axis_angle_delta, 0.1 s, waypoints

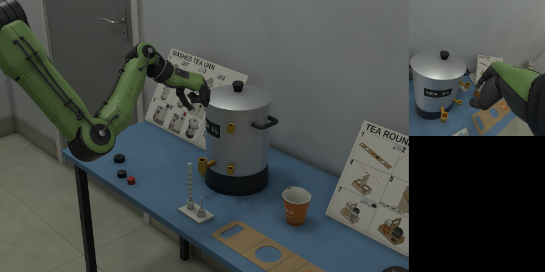R 518 -390 336, 30 -4 -95, 56 -80 21, 17, tips 15 24 124, 15 69 125, 6 43 74, -10 40 66. Base. Camera -728 -1382 1026, 71 55 -44, 61 -79 -1

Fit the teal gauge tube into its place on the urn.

position: -0.9 -0.4 -1.7; rotation: 0.64 -0.37 -0.68 4.7; gripper: 1.6; thumb: 0.0 0.0 0.0; index: 0.0 0.0 0.0; middle: 0.0 0.0 0.0; ring: 0.0 0.0 -0.1
base: 0.0 0.0 0.0
